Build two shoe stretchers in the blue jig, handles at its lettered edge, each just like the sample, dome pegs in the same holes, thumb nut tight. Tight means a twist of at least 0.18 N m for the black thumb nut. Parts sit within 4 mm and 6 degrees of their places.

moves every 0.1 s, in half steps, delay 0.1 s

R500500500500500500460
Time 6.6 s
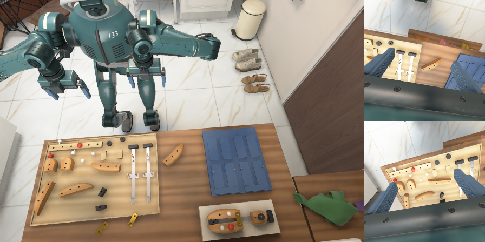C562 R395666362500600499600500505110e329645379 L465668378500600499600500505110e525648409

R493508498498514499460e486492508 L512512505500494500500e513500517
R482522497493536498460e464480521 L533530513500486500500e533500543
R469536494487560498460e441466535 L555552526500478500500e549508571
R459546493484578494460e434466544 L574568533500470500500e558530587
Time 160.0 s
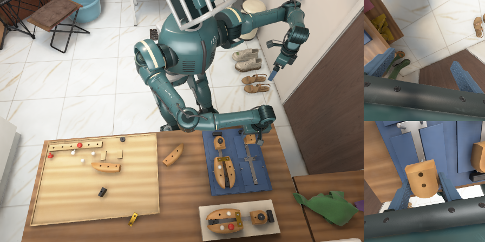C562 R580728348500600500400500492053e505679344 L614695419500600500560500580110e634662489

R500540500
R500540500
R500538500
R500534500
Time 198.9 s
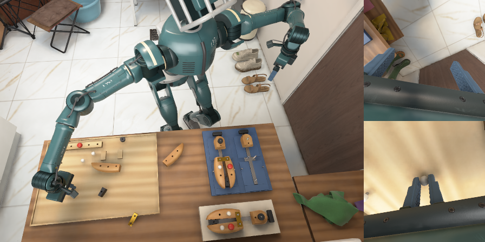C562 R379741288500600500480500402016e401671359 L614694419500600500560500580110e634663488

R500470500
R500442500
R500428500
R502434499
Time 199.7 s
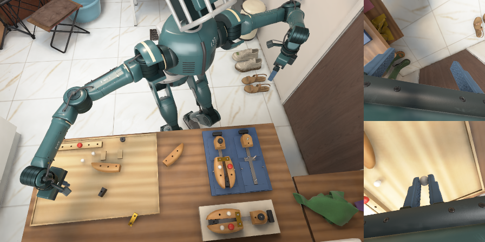C562 R379726288500600500480500402016e399669361 L614694419500600500560500580110e634663488

R511472501500498500500
R528448502500494500500
R566450504500486500500
R602472506502478499500
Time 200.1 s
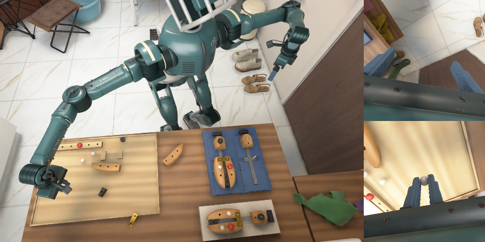C562 R385718289500600500484499401016e397669363 L614694419500600500560500580110e634663488

R623488509502474499500
R630496511501472498500
R630500513501472498500
R630502511501472498500
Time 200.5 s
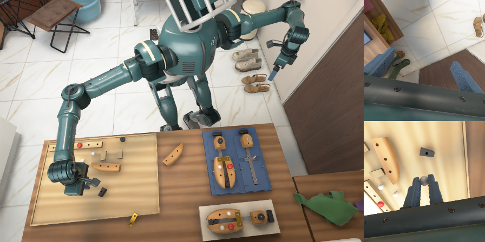C562 R411716291499600500504500400016e396669364 L614694419500600500560500580110e634663488

R632502510501472498500
R632502510499472498500
R630502511499472498500e527484465 Le498500501
R628502511501472498500e537478460
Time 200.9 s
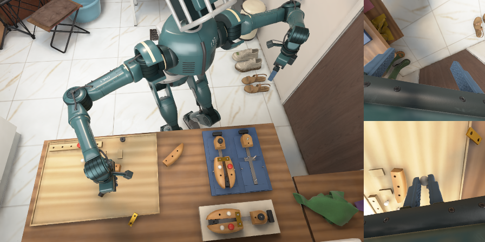C562 R438717293500600500524500403016e401668359 L614694419500600500560500580110e634663488

R627500509502472499500
R628500511500472500500
R630500511499472498500
R628500511499472498500
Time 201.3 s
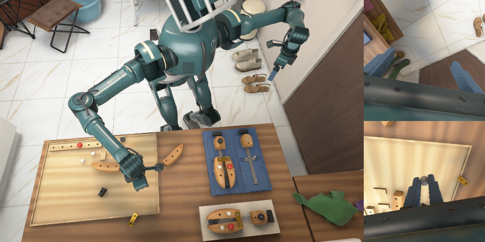C562 R465717296500600500543500410016e411663348 L614694419500600500560500580110e634663488

R627500509499472498500
R627500509502472499500e581482450
R627500509502472499500e587480454
R627500509499472498500e592482459
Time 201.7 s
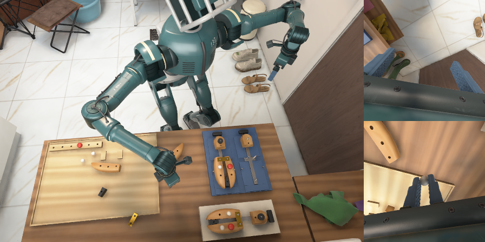C562 R491716298500600501560501420016e428660338 L614694419500600500560500580110e634663488

R628502511499472498500
R628502511500472500500
R627500509500472500500
R627500509499472498500
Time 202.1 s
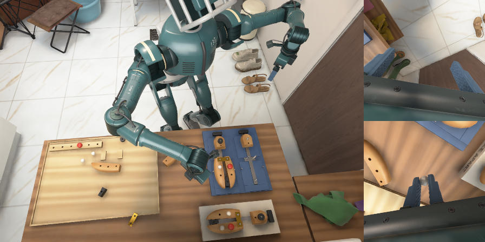C562 R518717300499600501575501434016e450658331 L614695419500600500560500580110e634663488

R627500509499472498500
R627502509498472499500
R626512510498472499500
R615526509499474498500
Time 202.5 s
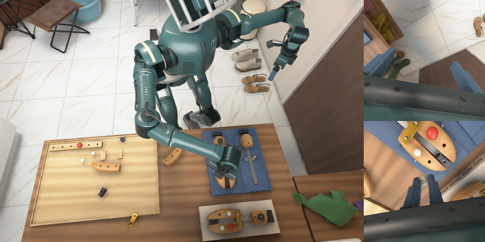C562 R544717303500600500587501451016e475660332 L614694419500600500560500580110e634663488

R576544505499482498500
R538550502
R510536499498498499500
R501514498
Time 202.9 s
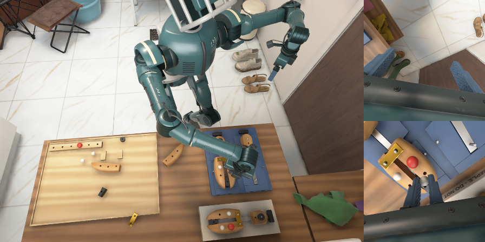C562 R555726304500600500591500458016e487665334 L614694419500600500560500580110e634663488

hold
hold
hold
R501506502
R501512504
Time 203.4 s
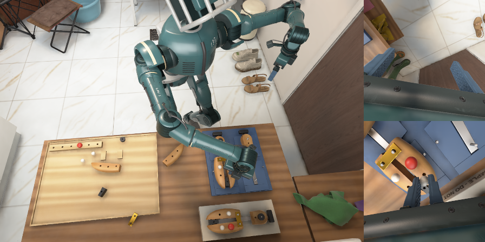C562 R555727304500600500591499458016e487666334 L614694419500600500560500580110e634663488

R501516502
R499516498
R499520496
R499524498500498500500
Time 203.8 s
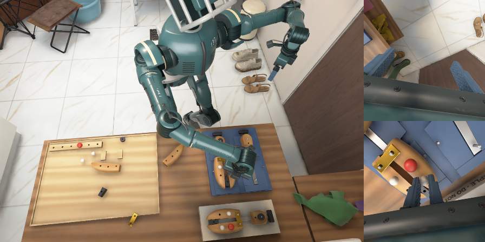C562 R555730304500600500591500458016e487668334 L614694419500600500560500580110e634663488

R500518500
hold
hold
R501508502500500500515
R501508502500500500508
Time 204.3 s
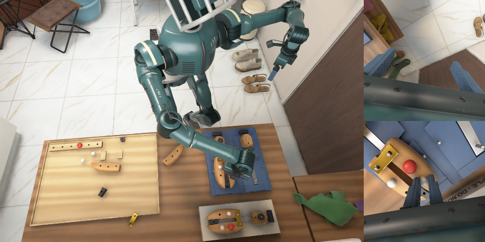C562 R555732304500600500591499459016e487668334 L614694419500600500560500580110e634663488

hold
R498504501
R498498501
R498472501
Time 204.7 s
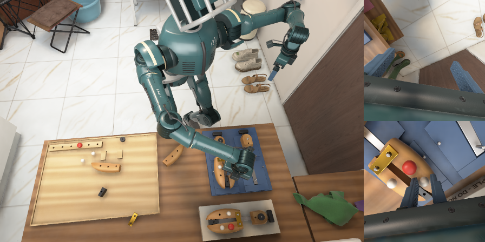C562 R555732304500600500591500459023e487668334 L614695419500600500560500580110e634663488

R491444498500504500526
R457436494500514500500e453458488
R416450489500526500500e413460481
R385474485502536499500
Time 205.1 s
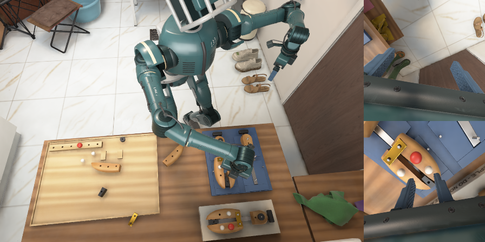C562 R547721303500600499587499451046e477661332 L614695419500600500560500580110e634663488

R373490486502540499500
R369500485501542502500
R369500485501542502500
R371500485502540501500
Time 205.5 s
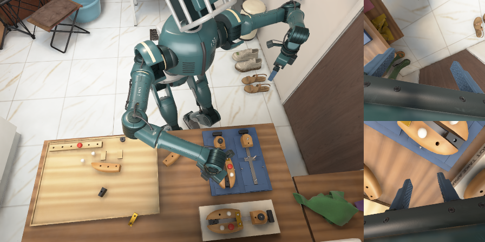C562 R520720299500600499569499428049e452660331 L614694419500600500560500580110e634663488

R371500485502540501500
R371500485501540502500e400502529
R371500485501540502500e404502536
R371500487500540500500e410504540
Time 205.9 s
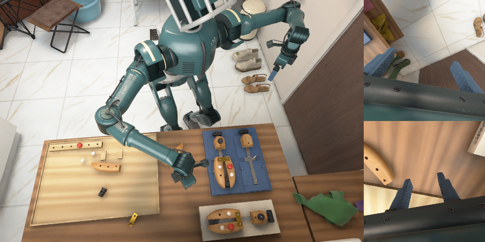C562 R493720296500600500545500411049e430660337 L614694419500600500560500580110e634663488

R371500487500542500500
R371498485501542502500
R371500485501540502500
R373500484501540502500
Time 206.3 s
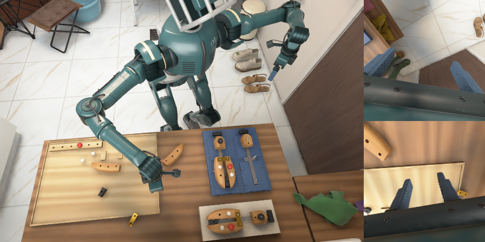C562 R467720293500600500517500401049e413663346 L614695419500600500560500580110e634663488

R371500485500540500500
R371500485500540500500
R371500485501540502500
R373500484501540502500
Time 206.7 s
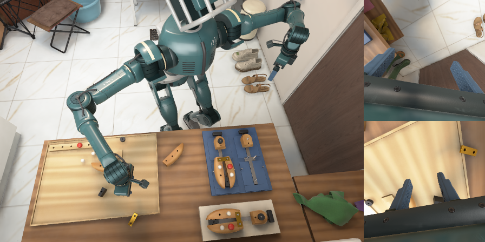C562 R440720290501600500488500401049e403667355 L614694419500600500560500580110e634663488

R373504484501540502500
R380524487501538502500
R397544490499532502500
R434560494498520501500
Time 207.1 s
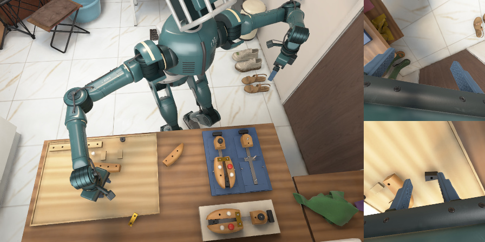C562 R415725287500600500462501408049e400669360 L614694419500600500560500580110e634663488

R470560496498508501500
R493540498
hold
R502500499500500500500
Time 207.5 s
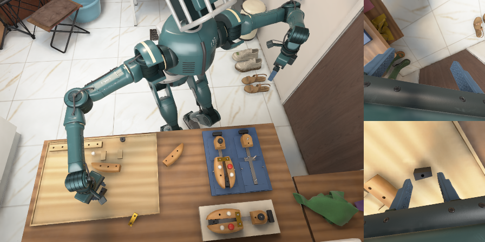C562 R411733286500600500458500409049e399670360 L614694419500600500560500580110e634663488

hold
hold
R502518501
R505536503500502500500
R503544503
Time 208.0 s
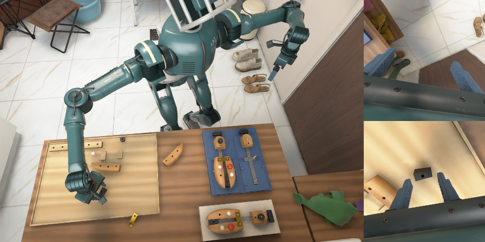C562 R412735286500600500458500409049e400670360 L614695419500600500560500580110e634663488

R500538500
R498524501
R500512500
hold
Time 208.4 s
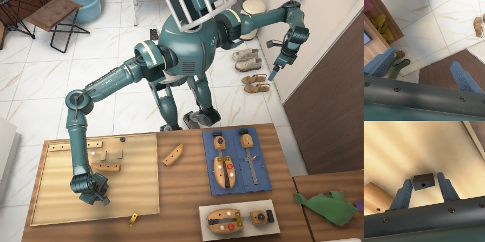C562 R412742286500600500458500409049e400670359 L614694419500600500560500580110e634663488

hold
R500500500500500500460
R500498500500500500460
R500498500500500500460
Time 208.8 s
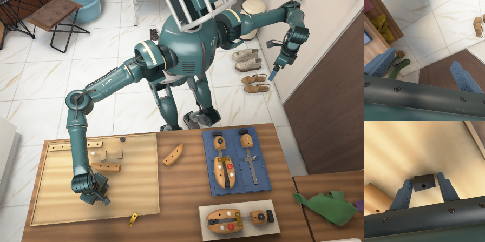C562 R412742286500600500458500409040e400670359 L614695419500600500560500580110e634663488

R500500500500500500460
hold
hold
R500496500
R500472500
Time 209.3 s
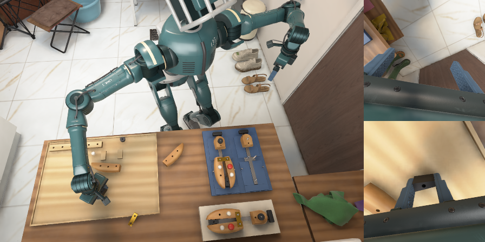C562 R412742286500600500458500409037e400670359 L614695419500600500560500580110e634663488

R500444500
R500418500
R501406498
R501414498
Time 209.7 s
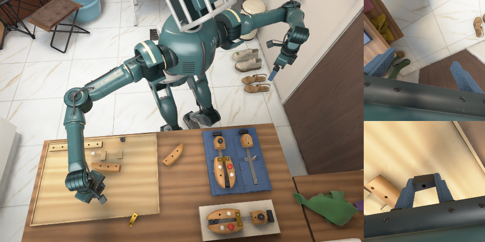C562 R412727286500600500458500409037e399669361 L614694419500600500560500580110e634663488

R500434500
R500464500
R500488500
hold
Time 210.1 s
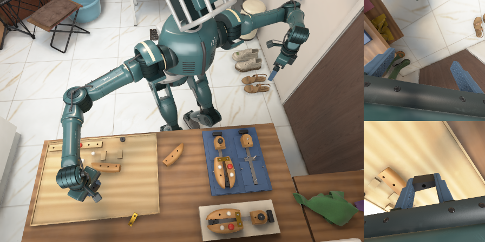C562 R412718286500600500457500409037e399668360 L614695419500600500560500580110e634663488

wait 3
B501503499
B504509496
B507517493
B510524491
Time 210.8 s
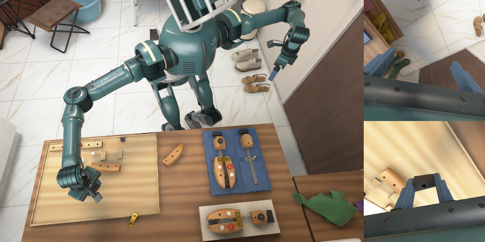C562 R413718287500600500457500410037e402668362 L616694419500600500561500580110e638663488

B512529489
B514532487
B515534486
B515535486
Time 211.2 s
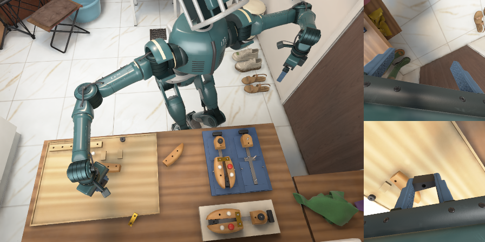C562 R421718292500600500454500411037e413668367 L628694417500600500563500578110e653663484

B515534486
B514532487
B512528488
B510523490
